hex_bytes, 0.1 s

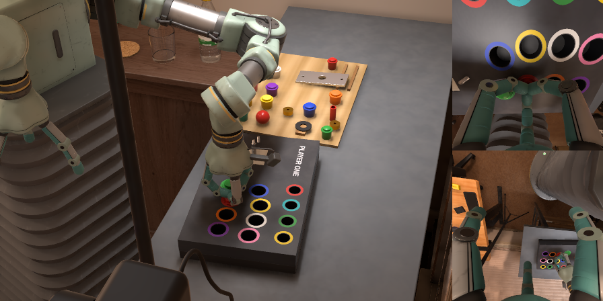R -367 747 943, 0 100 0, 67 0 74, 142, tips 0 -82 147, 71 41 147, -71 41 147. L -33 962 1074, 0 100 -1, 27 -1 -96, 0, tips 0 6 130, 6 -3 130, -5 -4 130. Base. Camera 1022, -3 61 79, 100 5 0

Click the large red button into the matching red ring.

800800800800800800000800800800800800800800800800800800780800800800EB680088085A8737B388D78D7C088D800800800
